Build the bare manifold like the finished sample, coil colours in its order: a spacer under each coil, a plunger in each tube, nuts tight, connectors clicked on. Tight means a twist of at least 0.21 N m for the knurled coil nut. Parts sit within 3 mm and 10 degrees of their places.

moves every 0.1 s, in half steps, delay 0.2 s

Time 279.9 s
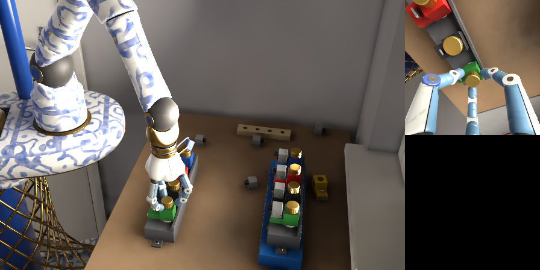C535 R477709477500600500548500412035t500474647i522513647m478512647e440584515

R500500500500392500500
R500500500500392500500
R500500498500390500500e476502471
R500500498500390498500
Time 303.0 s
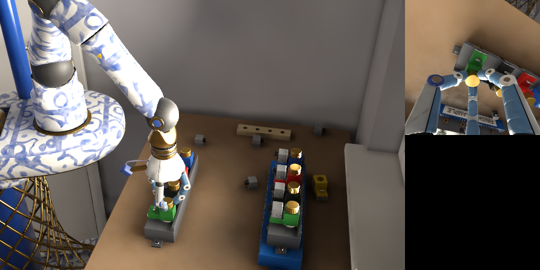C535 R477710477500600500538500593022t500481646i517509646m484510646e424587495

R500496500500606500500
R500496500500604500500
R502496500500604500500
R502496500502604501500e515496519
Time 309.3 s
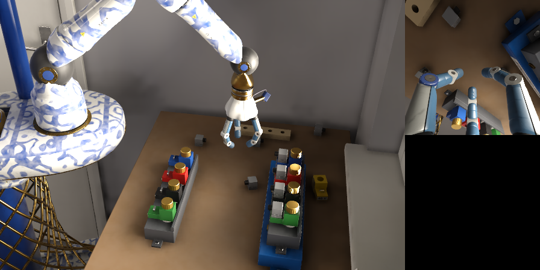C535 R527712545499600500513500401041t500472646i525514646m475514647e463595547

R561524583500478498500
R545522561501486498500
R528514538501492498500
R514506515
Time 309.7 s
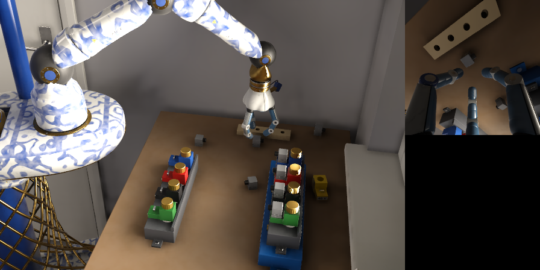C535 R541717564499600499530500405041t500472646i525514646m475514647e472608555

hold
hold
hold
R500500500
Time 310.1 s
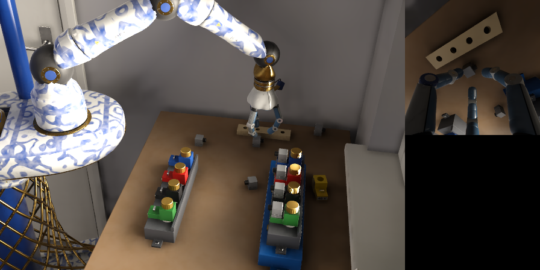C535 R543718567500600500532500405041t500472646i525514646m475514647e474613557

R500508500
R499528502
R499544504500498500500
R500546502
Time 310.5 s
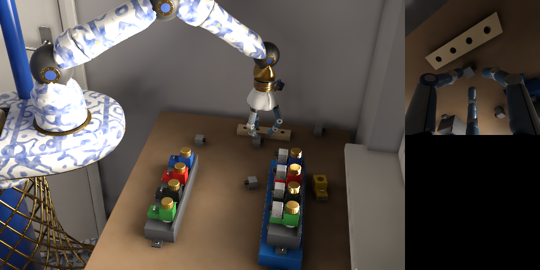C535 R543719567500600500532500405041t500472646i525514646m475514647e474613557

R500534500
hold
R500504500
hold
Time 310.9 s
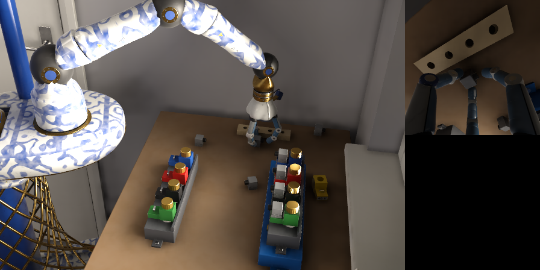C535 R543728567500600500533500406041t500472646i525514646m475514647e477618558

hold
Rt500503500i497498500m504498500
Ri496498500
Rt500504500m505498500
Rt500504501i496498500m505498500
Ri496498500m504498500
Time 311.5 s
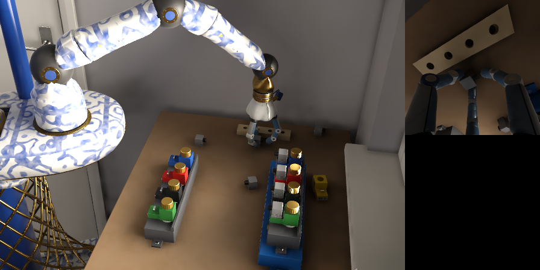C535 R543728567500600500533500406036t500474646i523513646m477513647e477618557

Rt500504500i496498500m504497500
Rt500499500i496498500m500499500
Ri496498500
Rt500504499i497499499m505497498
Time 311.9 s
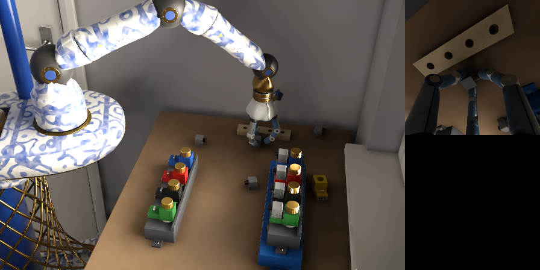C535 R543728567500600500533500406029t500477647i519511646m481512647e477618557

Rt500512496i491495495m513492494
Rt500515494i487492492m517490491
Rt500512495
R500494500500498500500m515490492
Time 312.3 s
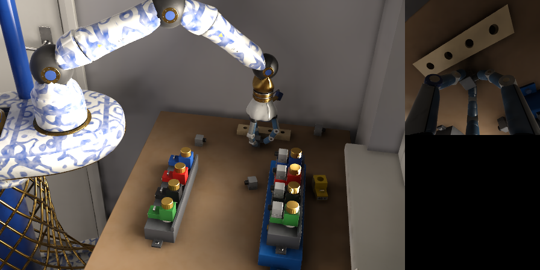C535 R543728567500600500533500406026t500478647i516510646m482511647e477618557

R498478499500490500500i488494494
R488466495500476500500t500512495
R474460486500452500500
R459462478500434500500i487493494m515489492
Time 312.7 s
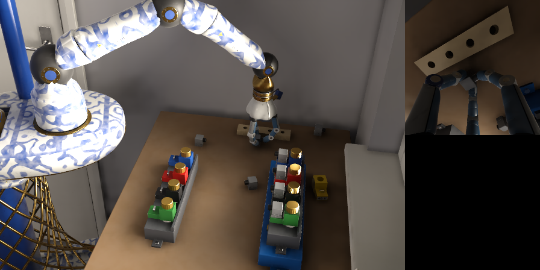C535 R543726567500600500536500407024t500479647i516509645m483511646e476617557

R449464470500426500500t500514493i485492492m517488490
R444466467500422502500t500516493i484491491m519487489
R442468466500422502500t500517492i483490490m520486488
R440472466499422502500
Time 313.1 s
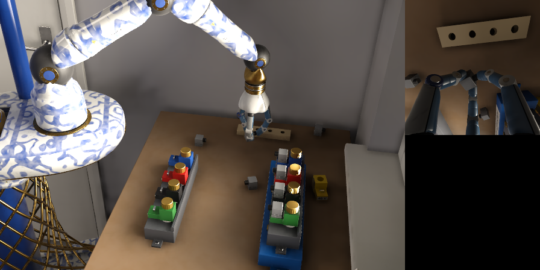C535 R535718563501600500571499430024t500479646i515509645m483511646e471606551

R437474465498424500500
R435476465500424502500
R437476465500424502500e458462451
R437478463499422502500e456466451
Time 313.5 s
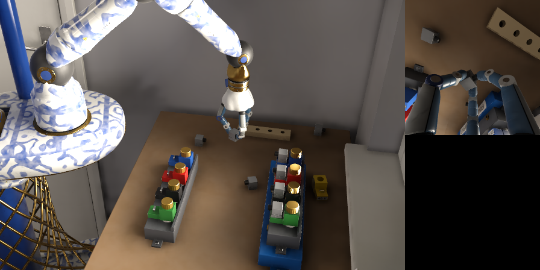C535 R523712556501600500598499480023t500479646i515509645m483511646e463595542

R437480465499424502500
R435480465500424502500
R437480463500424502500
R437482463499424502500
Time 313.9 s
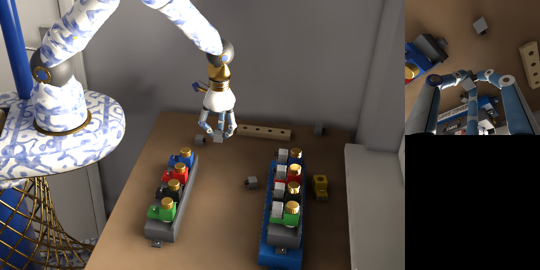C535 R509708548501600500593499536023t500479646i515509645m483511646e453587533

R437484465499424502500i483491491
R438486467500422502500
R440486466500422502500
R440488466499420502500
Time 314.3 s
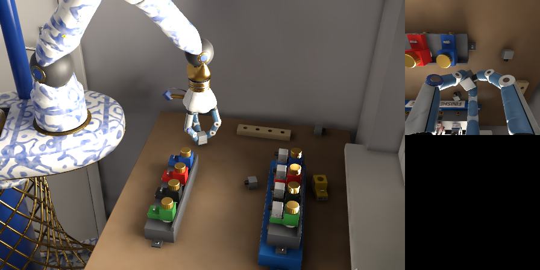C535 R496704541500600500560500580023t500479646i515509645m483511646e442581526

R442492467498420500500
R449498472500424500500
R466508480500440502500
R481520489500456502500
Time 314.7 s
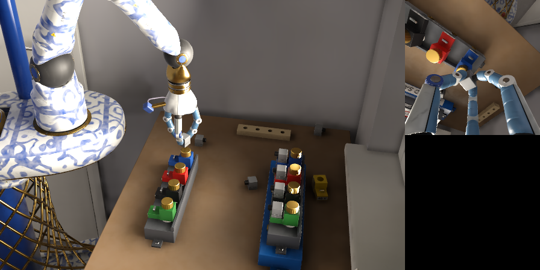C535 R483701534501600500505500600023t500479646i515509645m483511646e431576523

R493534496500478502500
R498536500
R500520502t500515493i485493492m518486489
Rt500516492i483492491m519485488e503504495
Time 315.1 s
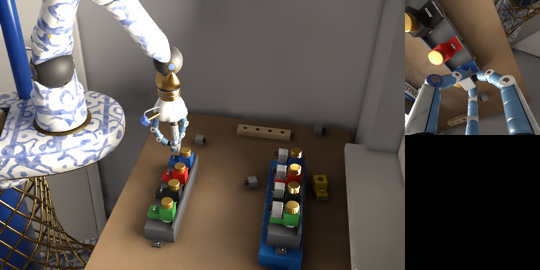C535 R478705531500600501472499596023t500479646i515509645m483511646e430577518

Rt500513494i488494494m515488491
R500500498t500512495i490495495m514489492
hold
R498500500499500496500m514488492
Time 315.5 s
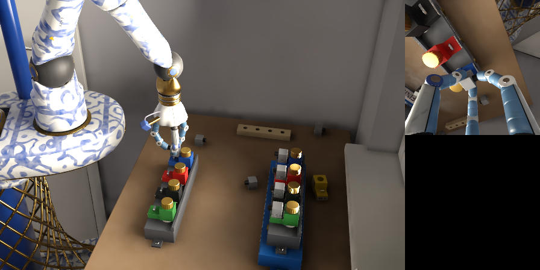C535 R478708531500600500472499596023t500479646i515509645m483511646e432579517

R495502503498502490500
R491502506499502488500
R493502506500502492500
hold
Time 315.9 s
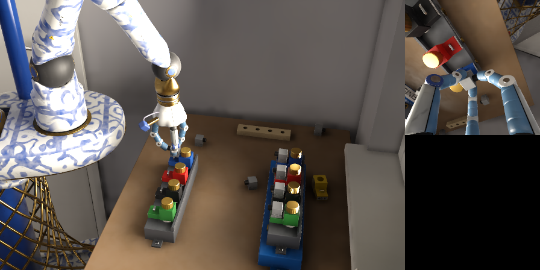C535 R477708531503600500473501596024t500479646i515509645m482511646e432578519

hold
hold
R500500500
R500502500
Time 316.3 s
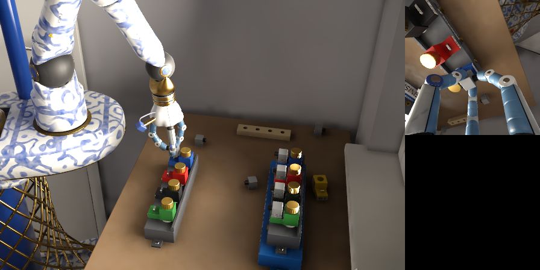C535 R477709532507600499474502596024t500479646i515509645m482511646e431577521

R500508500500498500500
R500512500
R500514500
R500514500
R500516500t500513494i489494495m516488491
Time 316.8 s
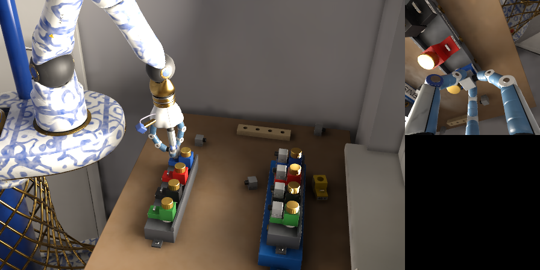C535 R477711532506600500473502596024t500479646i515509645m482511646e433578520

R500518500t500514494i487493494m517487490
Rt500516493i485491492m519486488
Ri484491491m520485488
R500502500
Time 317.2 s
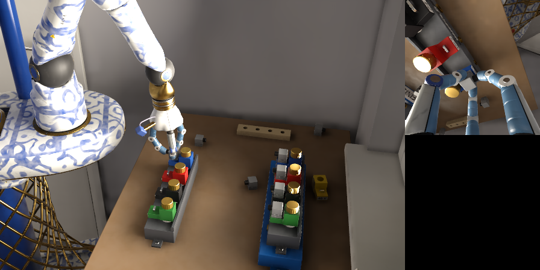C535 R476712532507600499473502596024t500479646i515509645m483511646e434578520

R500500500t500516492m519485488
R500496500
R500494500
hold
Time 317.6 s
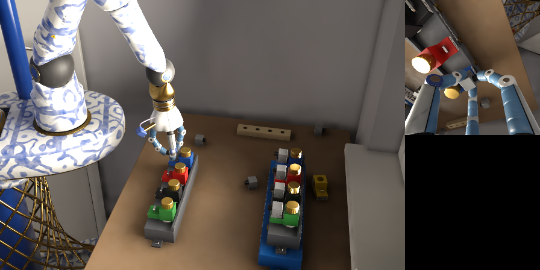C535 R476713532507600499473502596023t500479646i515509645m483511646e434579520

hold
R500500500
hold
R500498500
hold
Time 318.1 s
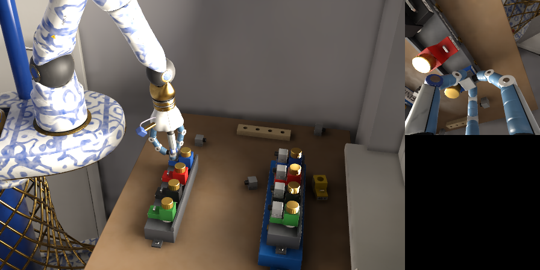C535 R476713532506600500473502596023t500479646i515509645m483511646e434579520

R500500500
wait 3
Rt500516493i485493493
R500498500t500508497i493496497m509493495
R500496500t500499500i500499500m500500501
R500496500i501500500m499500500
Rt500499500i501501500m499501500
Rt500499499i502501499m499501499
Rt500497499i503502499m498501499
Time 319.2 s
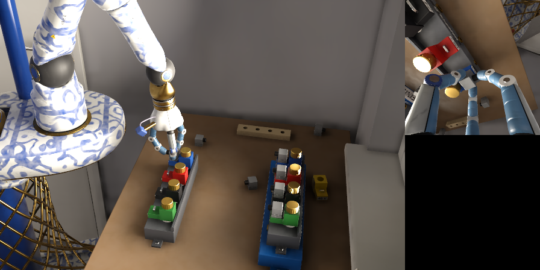C535 R476712532506600499473502596028t500477647i517510646m481512647e434578520

Rt500494499i506504500m494502499
Rt500495500i507504501m495502500
R500496500t500497501
R500480500t500500501
R500462502500498502500
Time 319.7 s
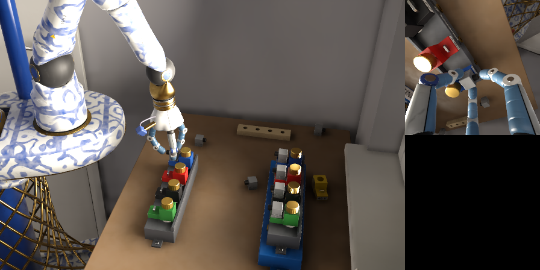C535 R476712532507600499473502596038t500472646i521513645m477514646e434578520

R507460513499482502500i501500501
R518468528499462502500
R530488546497446503500
R536506559497438505500
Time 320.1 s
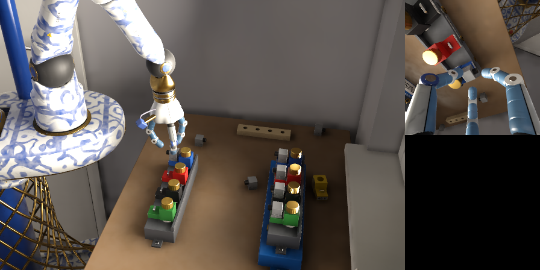C535 R477706533506600499468503595041t500472647i524514646m476514646e429576521

R542520568499436504500
R543528570499438504500
R541532572499440502500
R544534573500442502500
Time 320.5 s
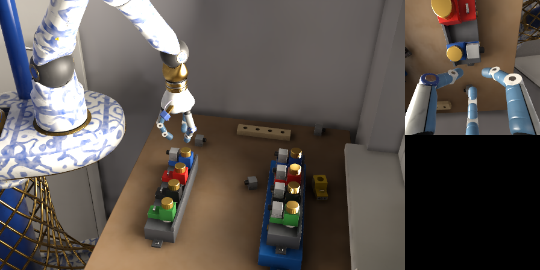C535 R484706545503600499431503572041t500472647i525514647m476514646e437580519

R543536571500448502500
R540536566500454502500
R530528554502466500500
R522520536502478500500
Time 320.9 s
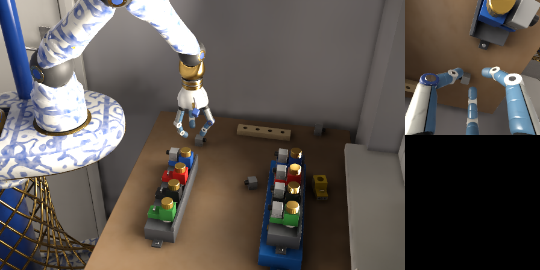C535 R493713560500600499407500537041t500472647i525514647m476514646e454591520

R511510518
hold
hold
hold
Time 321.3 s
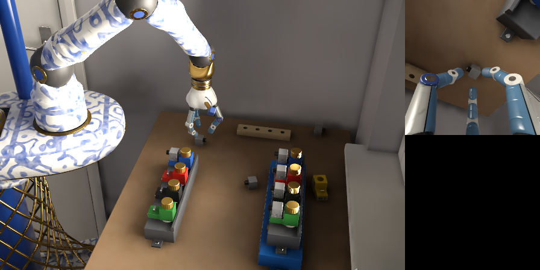C535 R498718568499600500402499520041t500472647i525514647m476514646e462598523

hold
R498522500
R497544503500502500500
R499548502
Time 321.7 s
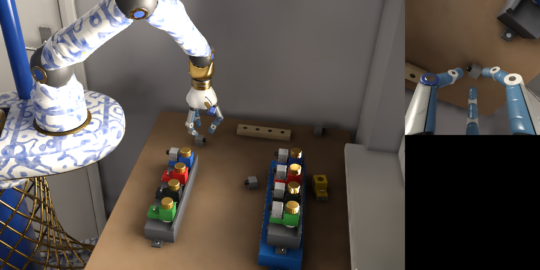C535 R498718568500600500402500520041t500472647i525514647m476514646e462598523

R500536500
R500520498
hold
hold
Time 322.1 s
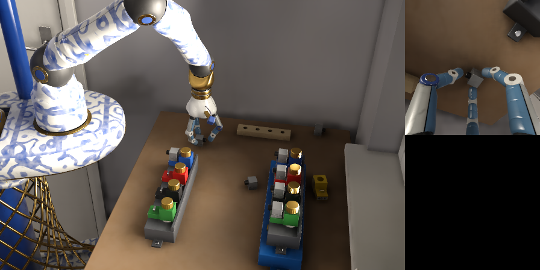C535 R498727569499600500402499521041t500472647i525514647m476514646e466603525

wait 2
Rt500503500i497498500m502499500
Rt500505500i495497500m504497500
Rt500505500
Rt500505500i495497500m504497500
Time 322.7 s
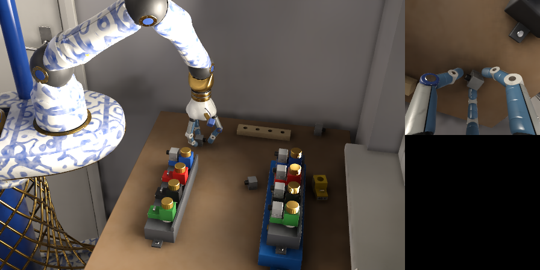C535 R498728569500600500402500521040t500472647i524514647m476514646e467603526

Rt500505500i495497500m504498500
Rt500505500i495497500m504498500
Rt500503498i495497497m505497498
Rt500509496i487493493m513493494
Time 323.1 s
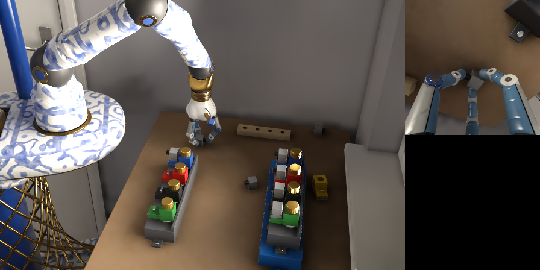C535 R498728569500600500402500521030t500478647i520511647m480512647e467603526

Rt500515493i480489488m520489489
Rt500515492i480489488m520489488
R500496500500502498500t500514493
R500476500500508498500m519489489
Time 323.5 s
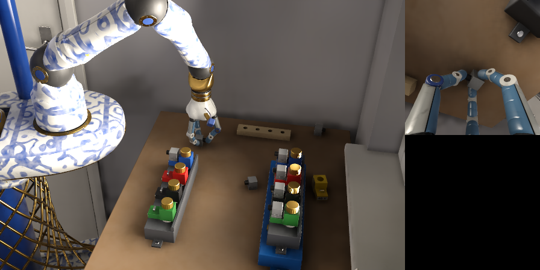C535 R498728569500600500402500521026t500480646i518510646m481511646e467603526

R497454497500518500500i480490489
R492434484500538500500m519490490e458456482
R487426472500558500500e444446483
R482430461500570502500e436442492
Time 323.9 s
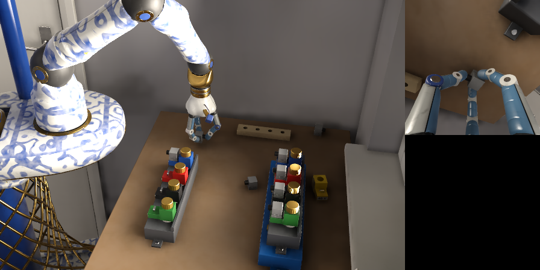C535 R498723568500600500404501527025t500480646i518509646m481510646e464600526

R480436456502578501500e433444497
R479444450500582502500e432448499
R476450446500582502500e435454504
R475456444500584502500e436458508
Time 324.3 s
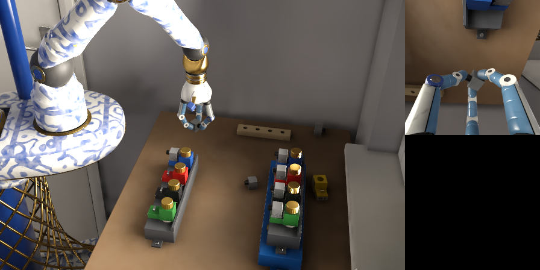C535 R494708561501600500428501569025t500480646i518510646m481510646e451587523

R475460444500584500500e439462512
R475466444500582502500e444470514
R475468442500584502500e447474518
R475474442500586502500e451478519
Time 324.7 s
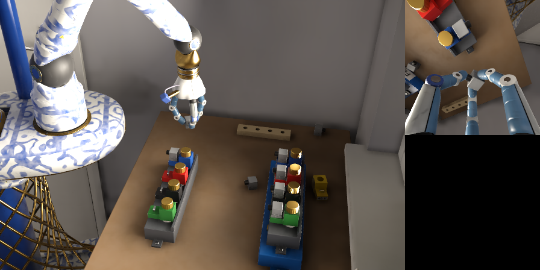C535 R489699550501600500480500598025t500480646i518510646m481510646e437578525

R475478442500584500500e459482519
R474484441500586500500i480491489
R474490441499586502500
R475496442500588502500
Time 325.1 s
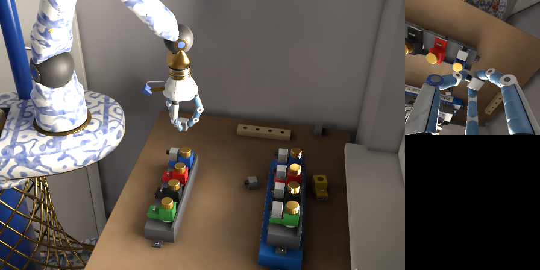C535 R484693537501600501542499591025t500480646i518510646m481510646e426573529

R475504442500588500500
R475516444498586500500
R478528448500584500500
R482546455500580500500
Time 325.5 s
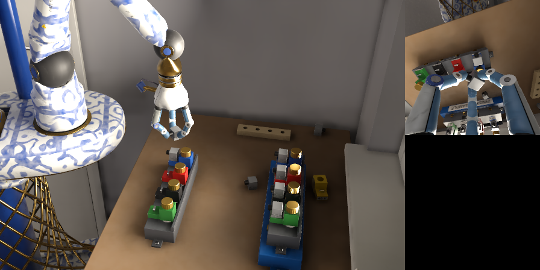C535 R478692525501600501588499547025t500481646i518510646m481510646e421571531

R485558465500570500500
R491558480498550500500
R496548491498528500500
R498526499500512500500
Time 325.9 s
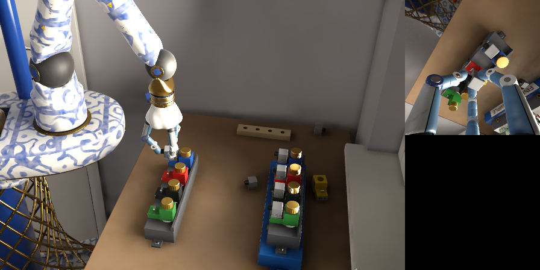C535 R474701515500600501600500491025t500481646i518510646m481510646e426573526

hold
R500500500
Ri480492489m520490489
R500500500498500499500
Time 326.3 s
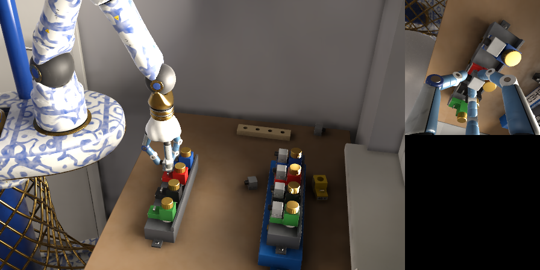C535 R474708514500600501597500478025t500481646i518510646m481510646e431576523

R498504500499496494500
R496510501498492492500
R498512500499494494500
R500512502
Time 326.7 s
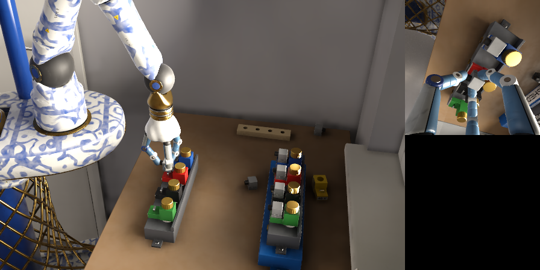C535 R474708514502600500598498479025t500481645i517510646m481510646e431576524

R500514500
R500514500
R500516500
R500518500i480492490m521492489
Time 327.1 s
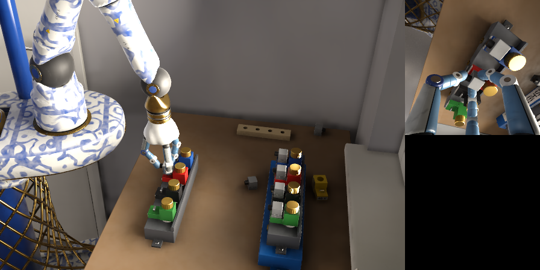C535 R473711514504600499598496481024t500481645i517510646m481510646e432577523

hold
hold
R502504500
R502500500
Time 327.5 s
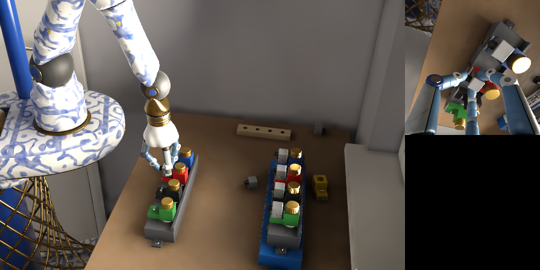C535 R473713514505600499598495481024t500481645i517510645m481510645e434578522

R502496500
R502494500
hold
hold
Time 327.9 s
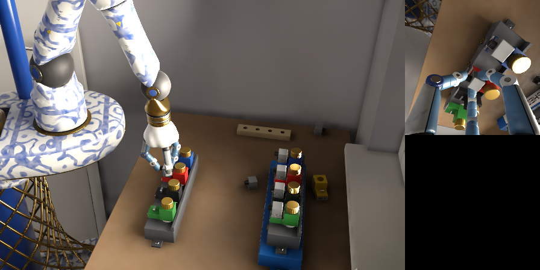C535 R473713514504600499598496481024t500481645i517510646m481510645e434578522

R500500500t500512495i480491489m522493489
hold
hold
hold
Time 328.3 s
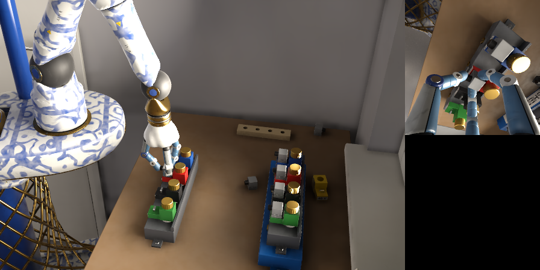C535 R473713514504600499598496481024t500481645i517510646m481510645e434578522

R500496500t500510496i482492491m519493491
Rt500504498i492497497m508497497
Rt500499500i501500500m500500499
Rt500499500m499500500
Rt500498500i501501500m499501500
Rt500498500i501501500m499501500
R500498500t500495500i504503500m497503500
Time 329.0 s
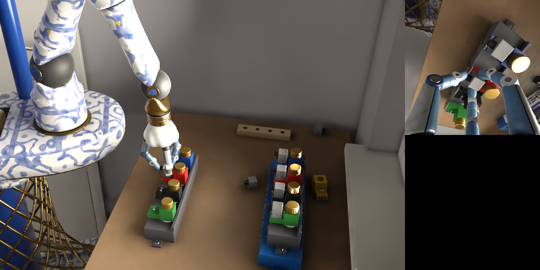C535 R473712514504600499598496481028t500480646i519511647m479511646e433577522

Rt500494500i505503500m496504500
Rt500495501
R500496500t500497501m498501501
R500478500t500498501
